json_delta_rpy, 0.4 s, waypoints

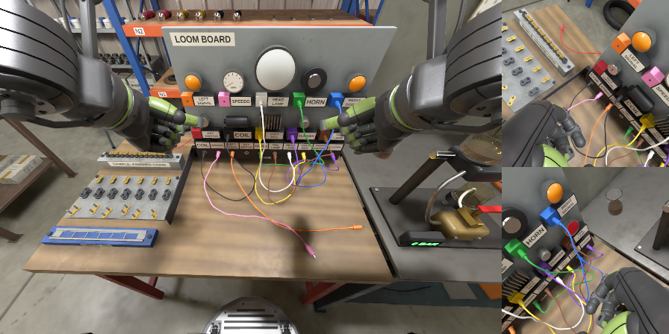R 388 -153 337, 44 62 -65, 45 -78 -45, 11, tips 17 28 106, 18 65 108, 6 44 74, -10 40 66, -21 39 59. L 389 96 341, 37 -73 -58, -50 -68 54, 11, tips 18 -28 107, 18 -65 108, 7 -44 74, -10 -40 66, -22 -39 59. Base. Head 0 47. Camera 99 -8 546, 68 0 -73, 0 -100 -1

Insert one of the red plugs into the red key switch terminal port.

{"right": {"position": {"x": 2.0, "y": 6.0, "z": 0.0}, "rotation": {"roll": 0.2, "pitch": 0.3, "yaw": 0.7}, "grip": 0.12, "thumb": {"thumb_x": -0.1, "thumb_y": -0.1, "thumb_z": 0.0}, "index": {"index_x": -0.3, "index_y": 1.6, "index_z": 0.0}, "middle": {"middle_x": -0.2, "middle_y": 0.4, "middle_z": -0.3}, "ring": {"ring_x": -0.1, "ring_y": 0.9, "ring_z": 0.4}, "little": {"little_x": 0.6, "little_y": -0.3, "little_z": -0.1}}, "left": {"position": {"x": 2.0, "y": 6.0, "z": -2.0}, "rotation": {"roll": -0.6, "pitch": 0.1, "yaw": 0.5}, "thumb": {"thumb_x": 0.4, "thumb_y": 0.4, "thumb_z": -0.3}, "index": {"index_x": 0.1, "index_y": -0.4, "index_z": 0.3}, "middle": {"middle_x": 0.0, "middle_y": -0.1, "middle_z": -0.6}, "ring": {"ring_x": -0.1, "ring_y": 0.6, "ring_z": -0.4}, "little": {"little_x": 0.2, "little_y": 0.1, "little_z": 0.0}}, "base": {"forward": 17.7, "left": 67.2, "turn_left": 8.6}, "head": {"pan": 0.1, "tilt": 0.0}}
